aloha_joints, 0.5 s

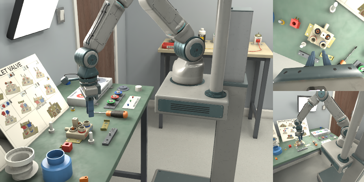R joints -39 38 12 105 -13 38 22, 396 377 97, 0 -1 -100, 60 -80 1, 24. Torso joints 546. Base. Camera -77 1350 603, 26 -90 -36, -96 -28 0
[-0.683, 0.667, 0.212, 1.828, -0.218, 0.672, 0.377, 0.22, 0.546, 0.000, 0.000, 0.000]

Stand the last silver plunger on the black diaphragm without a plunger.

[-0.934, 0.637, 0.002, 1.941, 0.006, 0.568, 1.107, 0.22, 0.546, 0.000, 0.000, 0.000]
